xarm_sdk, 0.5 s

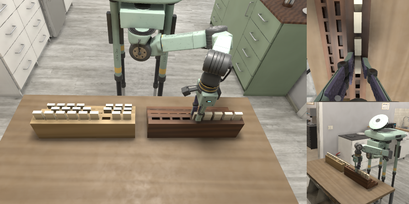R 643 216 130, 0 0 -100, 100 0 0, 18. Base. Camera 1135 -19 742, -67 8 -74, 4 100 7
arm.set_servo_cartesian([642.9, 215.5, 129.8, 180.0, 0.0, 90.2])
arm.set_gripper_position(130)
base.move(0.0, 0.0, 0.0)

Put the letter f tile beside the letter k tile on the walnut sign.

arm.set_servo_cartesian([640.3, 190.1, 187.1, 180.0, 0.0, 90.2])
base.move(-0.1, -0.1, 0.0)
